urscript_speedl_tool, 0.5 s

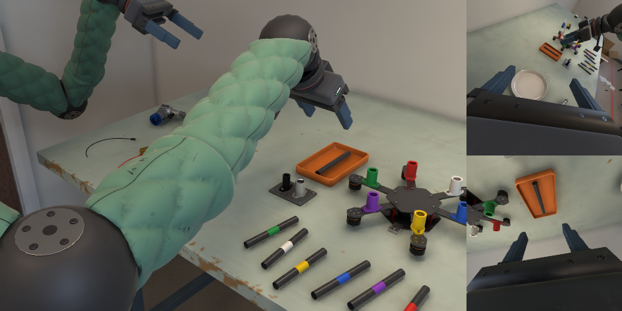R 170 385 859, 43 77 47, -73 0 68, 70. L -102 297 1068, 81 48 -34, -33 -11 -94, 110. Camera 511, 0 48 88, 100 1 0

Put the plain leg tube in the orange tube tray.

speedl(in_tool([-0.012, -0.001, -0.026, 0.00, 0.00, 0.00]), a=5) # right
rq_move(93) # right
speedl(in_tool([0.000, 0.000, 0.000, 0.00, 0.00, 0.00]), a=5) # left
rq_move(0) # left
